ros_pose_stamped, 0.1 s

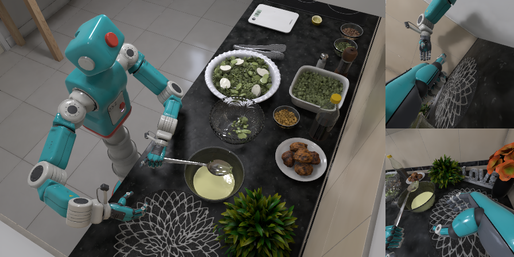R 385 -286 1100, 0 86 -50, 97 -13 -23, 41, tips 10 6 82, 14 56 82, 3 56 82, -8 56 81, -18 58 72. L 323 -146 982, 13 -52 -84, -11 84 -54, 0, tips 36 -66 51, 15 -31 37, 3 -30 35, -8 -28 32, -19 -28 31. Camera 719 -502 1936, -31 49 -82, 88 48 -4
right_pose: {position: {x: 0.3848, y: -0.2856, z: 1.1004}, orientation: {x: -0.689, y: -0.526, z: -0.303, w: 0.396}}
right_gripper: {position: 0.0409}
right_thumb: {thumb_x: 0.0099, thumb_y: 0.0056, thumb_z: 0.0820}
right_index: {index_x: 0.0138, index_y: 0.0563, index_z: 0.0823}
right_middle: {middle_x: 0.0027, middle_y: 0.0564, middle_z: 0.0824}
right_ring: {ring_x: -0.0083, ring_y: 0.0562, ring_z: 0.0806}
right_little: {little_x: -0.0179, little_y: 0.0581, little_z: 0.0723}
left_pose: {position: {x: 0.3233, y: -0.1459, z: 0.9818}, orientation: {x: -0.072, y: 0.957, z: -0.278, w: 0.047}}
left_gripper: {position: 0.0000}
left_thumb: {thumb_x: 0.0357, thumb_y: -0.0663, thumb_z: 0.0515}
left_index: {index_x: 0.0152, index_y: -0.0313, index_z: 0.0374}
left_middle: {middle_x: 0.0032, middle_y: -0.0300, middle_z: 0.0353}
left_ring: {ring_x: -0.0085, ring_y: -0.0282, ring_z: 0.0315}
left_little: {little_x: -0.0195, little_y: -0.0278, little_z: 0.0309}

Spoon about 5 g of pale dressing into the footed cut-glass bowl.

right_pose: {position: {x: 0.3848, y: -0.2857, z: 1.1003}, orientation: {x: -0.688, y: -0.526, z: -0.303, w: 0.396}}
right_gripper: {position: 0.0413}
right_thumb: {thumb_x: 0.0099, thumb_y: 0.0051, thumb_z: 0.0818}
right_index: {index_x: 0.0141, index_y: 0.0555, index_z: 0.0827}
right_ring: {ring_x: -0.0081, ring_y: 0.0561, ring_z: 0.0806}
left_pose: {position: {x: 0.3212, y: -0.1458, z: 1.0020}, orientation: {x: -0.085, y: 0.956, z: -0.280, w: -0.014}}
left_thumb: {thumb_x: 0.0356, thumb_y: -0.0664, thumb_z: 0.0514}
left_index: {index_x: 0.0154, index_y: -0.0339, index_z: 0.0362}
left_middle: {middle_x: 0.0032, middle_y: -0.0327, middle_z: 0.0342}
left_ring: {ring_x: -0.0086, ring_y: -0.0309, ring_z: 0.0301}
left_little: {little_x: -0.0197, little_y: -0.0294, little_z: 0.0296}
